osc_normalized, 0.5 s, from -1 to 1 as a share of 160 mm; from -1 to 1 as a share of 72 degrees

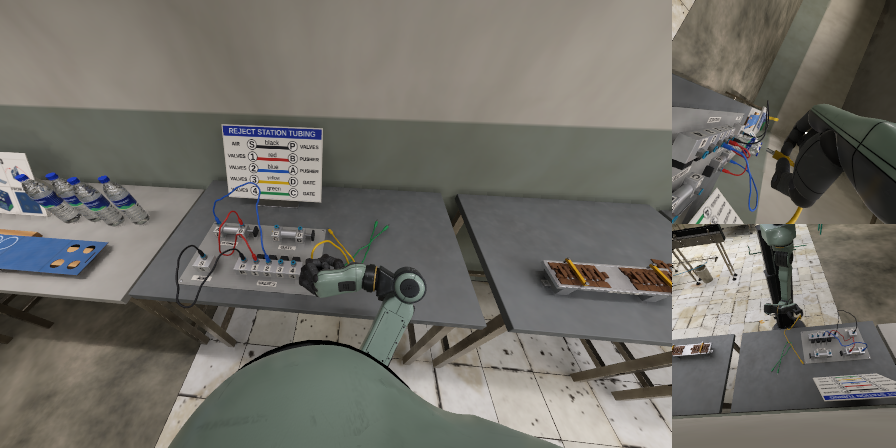R 449 -36 211, 89 40 -20, -39 91 8, 0, tips 24 42 128, 25 66 131, 8 54 75, -14 52 68. Base. Head -15 48. Camera 106 -20 737, 65 -17 -74, -26 -97 0

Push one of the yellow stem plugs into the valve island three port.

[0.404, 0.360, -0.218, -0.048, 0.044, 0.120, 1.00, 0.009, 0.035, -0.028, 0.011, -0.032, -0.031, 0.000, 0.000, 0.000, 0.000, 0.000, 0.000, 0.000, 0.000, 0.000, 0.000, 0.000]
